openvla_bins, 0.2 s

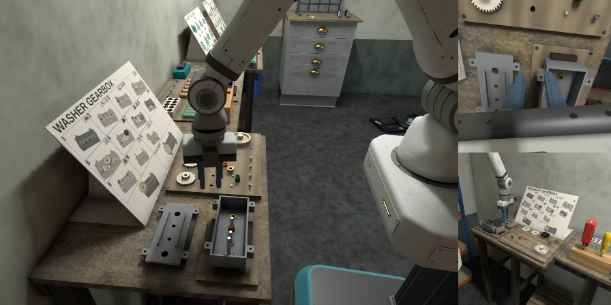R -43 69 653, -1 82 57, 99 -5 10, 26. Base. Camera 517, 1 -82 -57

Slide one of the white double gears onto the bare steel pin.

108 115 154 129 111 115 69 128 128 128
